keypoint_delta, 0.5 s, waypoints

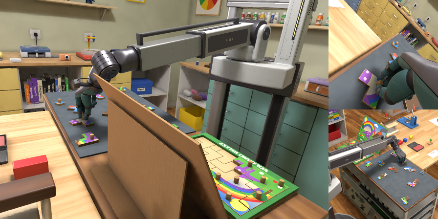R -257 328 765, 0 100 0, -71 0 71, 5, tips 15 39 122, 24 62 123, 6 55 123, -9 31 78, -18 32 70. Base. Camera 360, 3 34 94, 100 -9 0

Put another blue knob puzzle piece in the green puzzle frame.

R510465494497500503502500495t500504499i500497499m500497500r500498494l501499495 B500500500
